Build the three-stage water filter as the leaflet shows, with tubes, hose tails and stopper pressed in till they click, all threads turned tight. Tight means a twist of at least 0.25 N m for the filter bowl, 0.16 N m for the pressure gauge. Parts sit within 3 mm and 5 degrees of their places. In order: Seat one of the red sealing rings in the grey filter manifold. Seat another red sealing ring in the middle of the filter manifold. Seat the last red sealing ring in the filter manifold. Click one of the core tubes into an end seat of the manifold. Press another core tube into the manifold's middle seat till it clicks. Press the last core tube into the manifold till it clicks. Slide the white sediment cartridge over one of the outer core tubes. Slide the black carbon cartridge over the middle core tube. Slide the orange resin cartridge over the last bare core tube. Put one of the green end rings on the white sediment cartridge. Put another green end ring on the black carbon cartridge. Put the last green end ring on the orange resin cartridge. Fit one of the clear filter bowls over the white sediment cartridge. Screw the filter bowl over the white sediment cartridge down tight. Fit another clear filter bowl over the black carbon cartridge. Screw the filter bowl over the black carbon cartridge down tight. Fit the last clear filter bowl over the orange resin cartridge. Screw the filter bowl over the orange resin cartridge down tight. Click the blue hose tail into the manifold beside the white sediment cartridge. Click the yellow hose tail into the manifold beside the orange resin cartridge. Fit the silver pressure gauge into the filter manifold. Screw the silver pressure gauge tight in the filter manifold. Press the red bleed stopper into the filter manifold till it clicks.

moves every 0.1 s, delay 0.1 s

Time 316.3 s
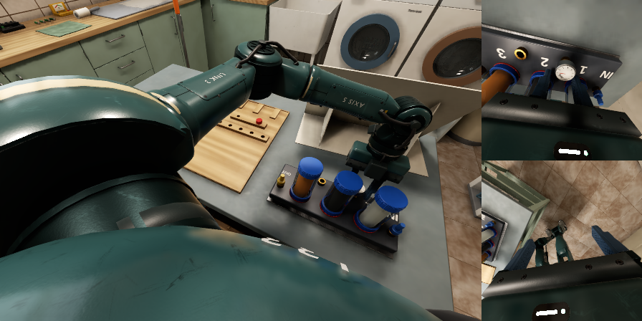C549 R614562213500600500530500405110e589498143 L577616317491598482587499450040e509547343 E550549

L511502501
L510500508
L511500511
L510500512
L502500510
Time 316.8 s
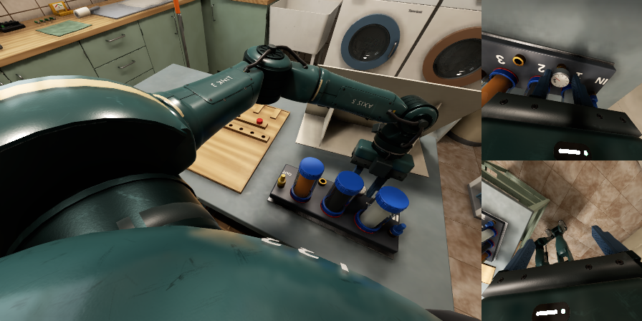C550 R614562213500600500530500405110e590498143 L581617320489598482587501450040e514548340 E550549

L495499507
L490499500
L489499493
L488500489
L490500489
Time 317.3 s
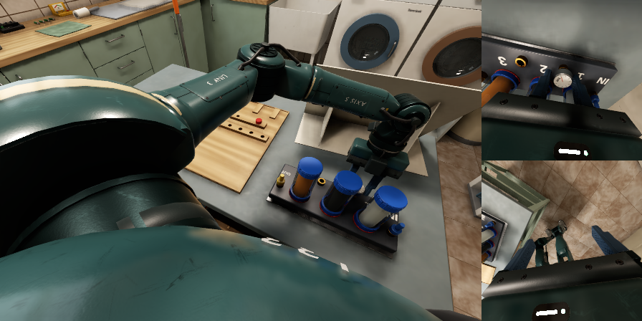C550 R614562213500600500530500405110e589498143 L578617320491598482587499450040e510548342 E550549

L497500490
L505500493
L510500500
L510500507
L511500511
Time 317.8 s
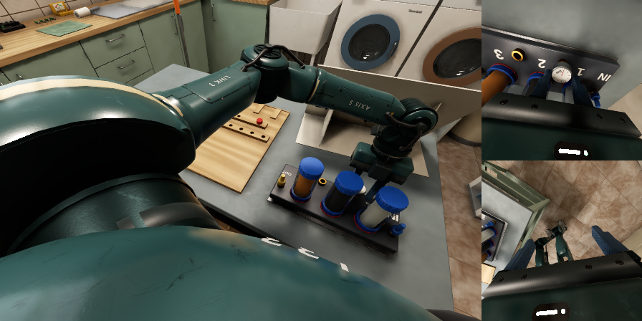C550 R614562213501600500530500405110e590498143 L580617319489598482587501450040e513548340 E550549

L510500511
L503499510
L494499507
L490499501
L489500493
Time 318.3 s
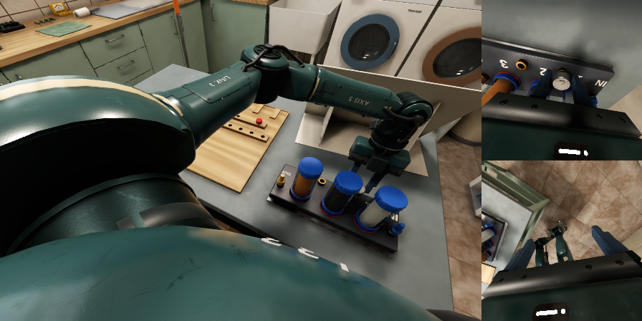C550 R614562213500600500530500405110e589498143 L580617322491598482587499450040e511548341 E550549

L488500489e495495504
L489501489
L497501491
L504501493
L509501499
